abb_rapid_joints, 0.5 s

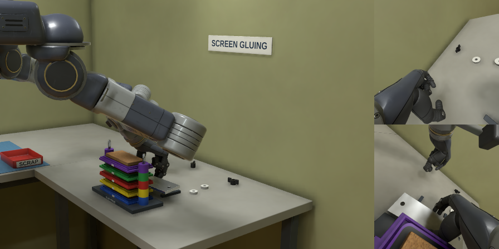R joints 20 60 -99 101 22 -83 84, 455 1 51, 1 1 -100, 100 4 1, 42, tips 14 15 125, 24 72 125, 6 73 125, -10 41 57, -22 41 51. L joints 32 74 -96 75 55 -48 35, 613 101 66, 0 -1 -100, -94 34 0, 20, tips 17 -22 107, 17 -71 108, 6 -44 74, -10 -40 66, -22 -39 60. Torso joints 583. Base. Camera -307 -1133 500, 61 77 -20, 79 -62 2
T_ROB_R: MoveAbsJ [20.5,60.4,-98.6,101.0,21.9,-82.6,84.3], vmax, fine, tool0;
T_ROB_R: g_MoveTo 42.4;
T_ROB_R: Set_thumb [14.4,15.0,124.6];
T_ROB_R: Set_index [24.1,72.3,125.3];
T_ROB_R: Set_middle [6.0,72.5,124.7];
T_ROB_R: Set_ring [-10.1,40.7,57.2];
T_ROB_R: Set_little [-21.6,41.0,51.2];
T_ROB_L: MoveAbsJ [32.1,73.5,-96.1,75.5,55.0,-47.6,35.0], vmax, fine, tool0;
T_ROB_L: g_MoveTo 20.1;
T_ROB_L: Set_thumb [16.9,-22.3,106.8];
T_ROB_L: Set_index [17.0,-71.1,107.9];
T_ROB_L: Set_middle [6.0,-43.5,74.1];
T_ROB_L: Set_ring [-9.7,-40.3,66.3];
T_ROB_L: Set_little [-21.5,-38.8,59.9];
Set_torso [583.2];
Set_base [0.0,0.0,0.0];

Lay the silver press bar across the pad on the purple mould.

T_ROB_R: MoveAbsJ [20.7,58.4,-101.6,98.3,19.2,-79.4,85.8], vmax, fine, tool0;
T_ROB_R: g_MoveTo 43.5;
T_ROB_R: Set_thumb [14.5,13.4,124.7];
T_ROB_R: Set_index [24.1,74.0,125.5];
T_ROB_R: Set_middle [6.2,74.2,124.9];
T_ROB_R: Set_ring [-10.4,40.9,57.2];
T_ROB_R: Set_little [-21.9,40.8,51.7];
T_ROB_L: MoveAbsJ [32.1,73.5,-96.1,75.5,54.9,-47.6,35.1], vmax, fine, tool0;
T_ROB_L: g_MoveTo 20.0;
T_ROB_L: Set_thumb [17.2,-22.1,106.2];
T_ROB_L: Set_index [16.8,-71.9,107.3];
T_ROB_L: Set_middle [6.0,-43.7,74.3];
T_ROB_L: Set_ring [-10.1,-40.3,66.0];
T_ROB_L: Set_little [-21.3,-39.2,59.7];
Set_base [-0.1,0.1,0.0];
